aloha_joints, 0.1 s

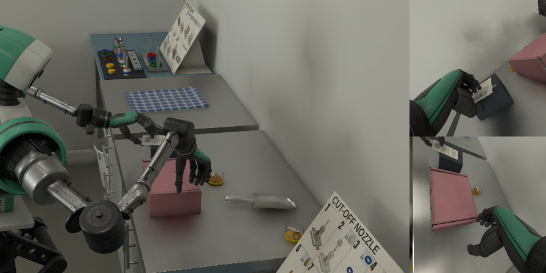R joints 50 71 -23 116 84 -84 5, 468 -285 1000, -12 -3 -99, 85 51 -12, 60, tips 15 9 125, 21 85 125, 4 84 125, -13 85 121, -28 87 109. L joints 75 73 -86 130 -14 -30 92, 528 126 951, 59 -31 -74, -66 34 -67, 30, tips 15 -24 124, 21 -69 125, 4 -69 126, -13 -70 122, -27 -72 109. Torso joints 220. Base. Camera -243 -1604 1851, 45 78 -43, 87 -49 4
[1.306, 1.281, -1.507, 2.270, -0.238, -0.525, 1.597, 0.31, 0.015, -0.024, 0.124, 0.021, -0.069, 0.125, 0.004, -0.069, 0.126, -0.013, -0.070, 0.122, -0.027, -0.072, 0.109, 0.877, 1.232, -0.400, 2.016, 1.469, -1.464, 0.087, 0.63, 0.015, 0.009, 0.125, 0.021, 0.085, 0.125, 0.004, 0.084, 0.125, -0.013, 0.085, 0.121, -0.028, 0.087, 0.109, 0.220, 0.000, 0.000, 0.000]

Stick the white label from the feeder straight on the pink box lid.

[1.310, 1.256, -1.505, 2.248, -0.228, -0.528, 1.588, 0.31, 0.015, -0.024, 0.124, 0.021, -0.069, 0.125, 0.004, -0.069, 0.126, -0.013, -0.070, 0.122, -0.027, -0.072, 0.109, 0.876, 1.233, -0.400, 2.017, 1.470, -1.464, 0.088, 0.62, 0.014, 0.009, 0.125, 0.021, 0.084, 0.125, 0.003, 0.084, 0.126, -0.012, 0.085, 0.121, -0.028, 0.086, 0.109, 0.220, 0.000, 0.000, 0.000]
